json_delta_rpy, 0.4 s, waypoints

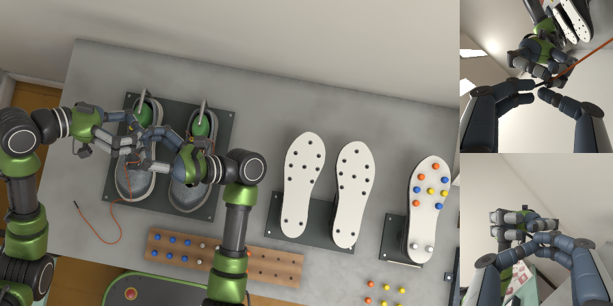R 615 23 420, 28 95 15, 78 -13 -61, 0, tips 0 -4 129, 12 4 132, -12 3 130. L 620 9 447, -2 -99 -10, 73 5 -69, 3, tips 0 10 129, 12 -10 131, -12 -9 131. Base. Camera 489 -206 1452, 13 4 -99, 19 -98 -1

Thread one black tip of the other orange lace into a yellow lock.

{"right": {"position": {"x": 9.3, "y": -11.5, "z": -9.9}, "rotation": {"roll": -4.7, "pitch": 0.1, "yaw": -0.5}, "thumb": {"thumb_x": 0.0, "thumb_y": 2.4, "thumb_z": -1.6}, "index": {"index_x": 0.0, "index_y": -3.7, "index_z": -2.0}, "middle": {"middle_x": 0.0, "middle_y": -2.3, "middle_z": -1.3}}, "left": {"position": {"x": 0.7, "y": 22.5, "z": -0.3}, "rotation": {"roll": 0.2, "pitch": 0.1, "yaw": 0.7}, "grip": 0.03, "thumb": {"thumb_x": 0.0, "thumb_y": 0.5, "thumb_z": 0.2}, "index": {"index_x": 0.0, "index_y": 0.9, "index_z": 0.0}, "middle": {"middle_x": 0.0, "middle_y": 0.0, "middle_z": 0.1}}, "base": {"forward": 0.0, "left": -0.1, "turn_left": 0.0}}
